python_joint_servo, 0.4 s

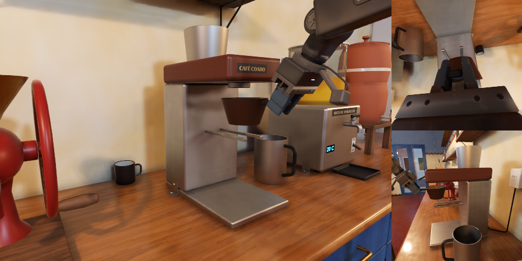R joints -1 -19 121 3 44 -4, 344 -37 294, 56 4 -82, -7 100 0, 22. Camera -15 437 333, 81 -56 -16, -56 -83 -1
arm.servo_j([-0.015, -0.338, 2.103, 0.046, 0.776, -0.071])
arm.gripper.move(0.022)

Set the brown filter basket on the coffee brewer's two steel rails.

arm.servo_j([0.006, -0.321, 2.099, 0.006, 0.753, -0.010])
arm.gripper.move(0.000)
